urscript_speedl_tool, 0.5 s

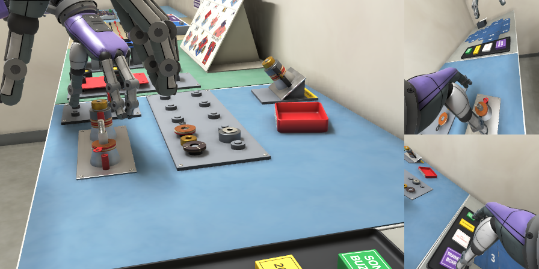R -95 92 381, 0 100 0, 97 0 22, 96, tips 15 -12 123, 21 106 124, 4 106 125, -13 107 122. L -166 210 723, -6 100 -8, -80 0 60, 96, tips 17 11 123, 23 -103 125, 6 -101 126, -10 -41 66. Base. Camera 302, -1 34 94, 100 4 0

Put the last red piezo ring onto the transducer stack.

speedl(in_tool([0.000, 0.000, 0.000, 0.00, 0.00, 0.00]), a=5) # right
rq_move(0) # right
set_thumb([0.000, 0.000, 0.000]) # right
set_index([0.000, 0.000, 0.000]) # right
set_middle([0.000, 0.000, 0.000]) # right
set_ring([0.000, 0.000, 0.000]) # right
speedl(in_tool([-0.039, -0.010, -0.028, 0.01, -0.02, -0.18]), a=5) # left
rq_move(51) # left
set_thumb([-0.003, -0.031, 0.002]) # left
set_index([0.000, 0.025, 0.002]) # left
set_middle([0.000, 0.022, -0.001]) # left
set_ring([0.000, 0.000, 0.000]) # left
set_base([0.000, 0.000, 0.000])
